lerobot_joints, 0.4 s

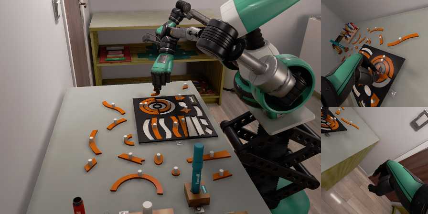R joints 130 108 -77 128 -79 82 -173, 419 -378 115, 0 0 -100, 96 26 0, 15, tips 15 25 124, 15 68 125, 6 44 74, -9 40 65, -21 39 59. L joints 146 4 -106 94 103 -106 141, 496 -17 69, -1 -1 -100, -48 -88 1, 0, tips 15 -36 125, 16 -57 126, 7 -45 64, -10 -42 58, -22 -41 52. Torso joints 89. Base. Camera 628 999 550, -12 -87 -48, -99 14 0
{"right_j1.pos": 130.3, "right_j2.pos": 107.7, "right_j3.pos": -76.8, "right_j4.pos": 128.0, "right_j5.pos": -79.0, "right_j6.pos": 81.8, "right_j7.pos": -172.6, "right_grip.pos": 16, "right_thumb_x.pos": 14.9, "right_thumb_y.pos": 25.4, "right_thumb_z.pos": 124.3, "right_index_x.pos": 15.3, "right_index_y.pos": 68.2, "right_index_z.pos": 125.0, "right_middle_x.pos": 6.5, "right_middle_y.pos": 43.5, "right_middle_z.pos": 74.0, "right_ring_x.pos": -9.5, "right_ring_y.pos": 39.7, "right_ring_z.pos": 65.5, "right_little_x.pos": -21.0, "right_little_y.pos": 38.5, "right_little_z.pos": 59.1, "left_j1.pos": 145.9, "left_j2.pos": 4.3, "left_j3.pos": -106.4, "left_j4.pos": 93.6, "left_j5.pos": 102.8, "left_j6.pos": -105.6, "left_j7.pos": 140.7, "left_grip.pos": 0, "left_thumb_x.pos": 14.7, "left_thumb_y.pos": -35.6, "left_thumb_z.pos": 124.8, "left_index_x.pos": 15.8, "left_index_y.pos": -57.0, "left_index_z.pos": 125.9, "left_middle_x.pos": 6.6, "left_middle_y.pos": -44.9, "left_middle_z.pos": 64.5, "left_ring_x.pos": -9.6, "left_ring_y.pos": -41.8, "left_ring_z.pos": 57.6, "left_little_x.pos": -21.7, "left_little_y.pos": -40.9, "left_little_z.pos": 52.4, "t1.pos": 88.7, "forward.pos": 0.0, "left.pos": 0.0, "turn_left.pos": 0.0}

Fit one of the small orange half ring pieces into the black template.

{"right_j1.pos": 130.3, "right_j2.pos": 107.7, "right_j3.pos": -76.7, "right_j4.pos": 128.0, "right_j5.pos": -78.9, "right_j6.pos": 81.9, "right_j7.pos": -172.6, "right_grip.pos": 16, "right_thumb_x.pos": 14.9, "right_thumb_y.pos": 25.5, "right_thumb_z.pos": 124.3, "right_index_x.pos": 15.2, "right_index_y.pos": 68.0, "right_index_z.pos": 125.0, "right_middle_x.pos": 6.4, "right_middle_y.pos": 43.6, "right_middle_z.pos": 74.2, "right_ring_x.pos": -9.6, "right_ring_y.pos": 39.1, "right_ring_z.pos": 65.4, "right_little_x.pos": -20.7, "right_little_y.pos": 38.5, "right_little_z.pos": 59.1, "left_j1.pos": 147.6, "left_j2.pos": 5.7, "left_j3.pos": -110.6, "left_j4.pos": 94.9, "left_j5.pos": 112.1, "left_j6.pos": -107.4, "left_j7.pos": 155.0, "left_grip.pos": 0, "left_thumb_x.pos": 15.1, "left_thumb_y.pos": -44.7, "left_thumb_z.pos": 121.8, "left_index_x.pos": 17.1, "left_index_y.pos": -47.9, "left_index_z.pos": 123.0, "left_middle_x.pos": 6.6, "left_middle_y.pos": -44.8, "left_middle_z.pos": 64.2, "left_ring_x.pos": -9.8, "left_ring_y.pos": -41.3, "left_ring_z.pos": 57.8, "left_little_x.pos": -21.4, "left_little_y.pos": -40.9, "left_little_z.pos": 52.3, "t1.pos": 88.4, "forward.pos": 0.1, "left.pos": -0.1, "turn_left.pos": 0.0}
